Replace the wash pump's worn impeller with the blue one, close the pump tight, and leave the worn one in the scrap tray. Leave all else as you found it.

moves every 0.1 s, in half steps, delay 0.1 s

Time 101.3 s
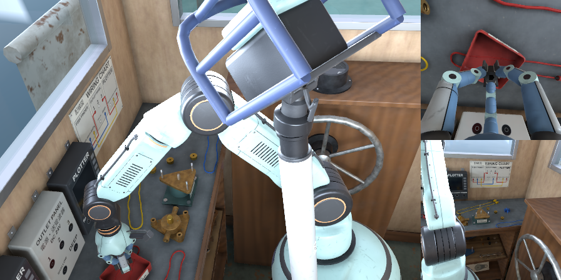C541 R430734402500600500448500415016t500484646i514508646m486508646e493614413

R499542501
R500528500t500505498i494497497m506496497
R501514501t500502499i498499499m502499499
Rt500499500i501501500m499501500
R500502500t500497500i503502500m497502500
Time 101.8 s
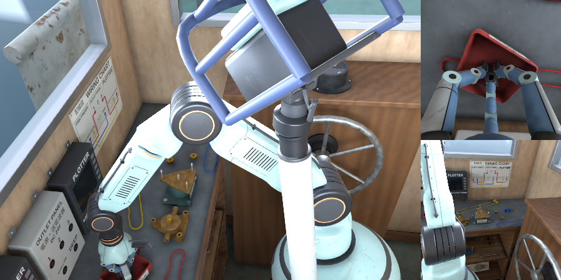C541 R429744402500600500448500414017t500483646i514508646m486508646e488619412

Rt500495500i504503500m496502500
Ri504502500m496502500
hold
Ri502501500m497502500
Rt500499500
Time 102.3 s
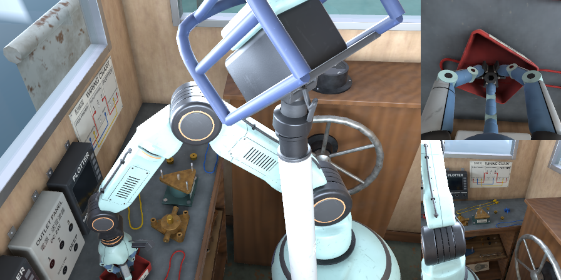C541 R429744402500600500448500414027t500478646i519511646m482511646e488619412

R500490500
R500474500
R500460500t500494500i505503500m495503500
R500452500
R500440500500498500500
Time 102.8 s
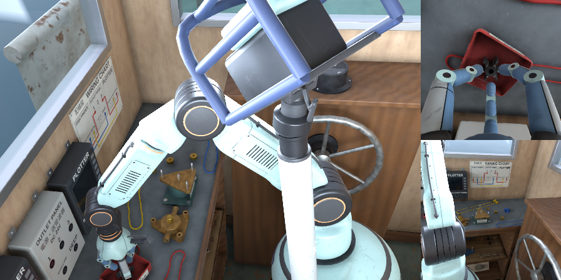C541 R429738402500600500448500415035t500475646i522512646m478513646e491617413

R500424500500496500500
R502414513500494503500
R506416535502494507500
R513432563503494514500
R516452588505492521500
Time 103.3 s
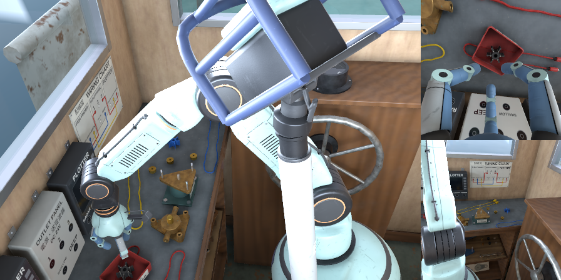C541 R430717407496600501452499412041t500472646i525514646m475514646e502607415

R520470600507492522500
R520480602509494522500
R519486604509496522500
R519488604508496518500
R519490607509494514500
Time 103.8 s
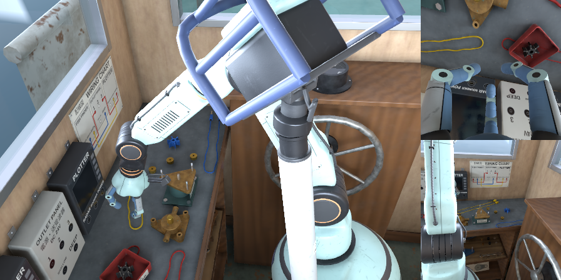C541 R435710434475597506458495409041t500472646i525514646m475514646e518598423

R519494607510494509500
R519496604512496505500
R519498604510496501500
R519498607510496498500
R519500604510496495500
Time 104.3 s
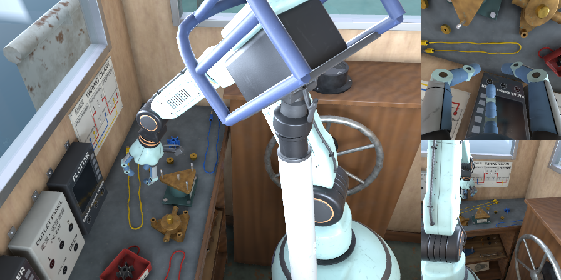C541 R440709463469594512463500407041t500472646i525514646m475514646e523597429

R517502605508496494500
R516504604504496493500
R519506607501496490500
R517508605500496489500
R516510604497494486500
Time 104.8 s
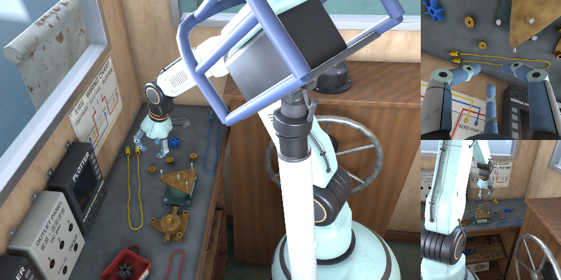C541 R446709492475596514467506406041t500472646i525514646m475514646e519601439

R514512606495494485500
R516512607494494483500
R517512605492494482500
R516518604491494483500
R514528600491494483500
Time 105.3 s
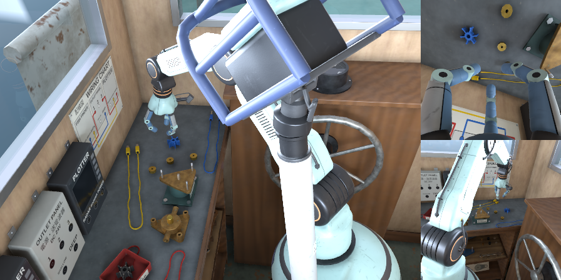C541 R451713521490599506474503404041t500472646i525514646m475514646e511614456

R512546587492492488500
R510568566495492490500
R506572541498494493500
R502560518500496497500
R502536504
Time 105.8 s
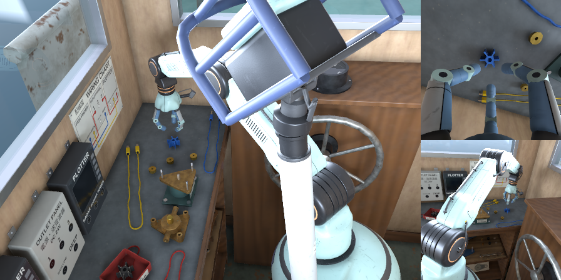C541 R454728539501600499480500402041t500472646i525514646m475514646e505636474

R501516499
hold
hold
R497518500
R494538500
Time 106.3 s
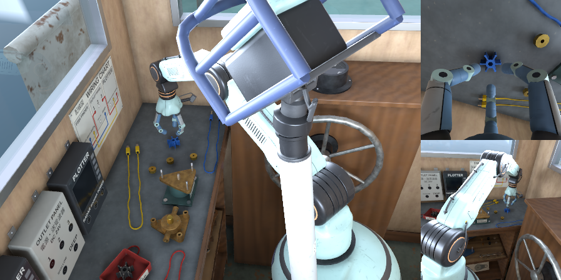C541 R454731539500600500480500402041t500472646i525514646m475514646e504638475

R494548500
R496546499
R499542499t500502500i496498499m504497499
R500532500t500503500i497498500m504498500
R500518500t500511501i491495501m510494501
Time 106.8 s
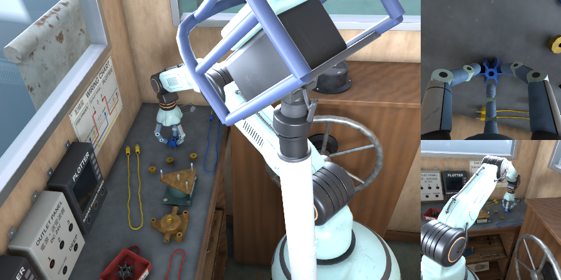C541 R453743539500600500481500402038t500473646i523513646m476513646e502644477

Rt500511501i491495501m509495501
Rt500511500i490495500m510494500
Rt500503499i495498499m505497498
Rt500506497i493495496m508495496
Rt500509495i489493493m512493493
